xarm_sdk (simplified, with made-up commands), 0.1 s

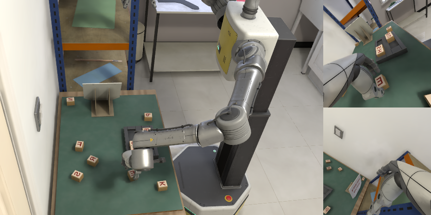R 536 3 567, 0 0 -100, 100 0 0, 104, tips 9 -10 133, 25 112 135, 7 113 135, -11 113 131. L 563 463 50, 0 0 -100, -32 95 0, 47, tips 13 -20 134, 25 -83 135, 7 -82 135, -11 -43 71. Base. Camera 665 1360 1223, -15 -73 -66, -99 11 10
right.set_servo_cartesian([536.4, 2.7, 567.0, -179.8, 0.1, 90.0])
right.set_gripper_position(850)
right.move_thumb(8.8, -9.9, 133.1)
right.move_index(24.9, 112.3, 134.9)
right.move_middle(6.5, 112.7, 135.3)
right.move_ring(-11.4, 113.1, 131.3)
left.set_servo_cartesian([563.0, 463.3, 50.1, -179.9, -0.2, -161.2])
left.set_gripper_position(383)
left.move_thumb(13.5, -19.5, 134.0)
left.move_index(25.4, -82.9, 135.2)
left.move_middle(6.9, -82.1, 135.5)
left.move_ring(-10.6, -43.4, 71.3)
base.move(0.0, 0.0, 0.0)

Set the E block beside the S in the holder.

right.set_servo_cartesian([536.5, 2.8, 566.9, -179.8, 0.1, 90.0])
left.set_servo_cartesian([562.9, 463.9, 38.6, -179.9, -0.1, -161.2])
left.set_gripper_position(321)
left.move_thumb(14.2, -22.9, 134.0)
left.move_index(25.4, -78.9, 135.2)
left.move_middle(6.9, -77.1, 135.5)
left.move_ring(-10.6, -43.7, 70.6)
